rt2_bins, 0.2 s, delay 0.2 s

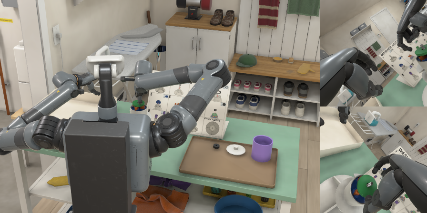R 570 -41 252, 1 0 -100, 99 15 1, 36, tips 16 10 115, 27 82 116, 6 44 67, -13 41 61. L 604 143 286, 46 -36 -81, -64 50 -58, 36, tips 17 -20 123, 26 -73 124, 6 -73 124, -15 -73 121. Base. Camera -1220 -272 1161, 88 7 -46, 8 -100 1

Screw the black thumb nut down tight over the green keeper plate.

0 128 128 128 128 128 128 140 128 124 132 128 133 133 128 129 137 128 128 128 128 128 128 128 128 128 160 128 128 128 128 128 128 128 128 128 128 128 128 128 128 128
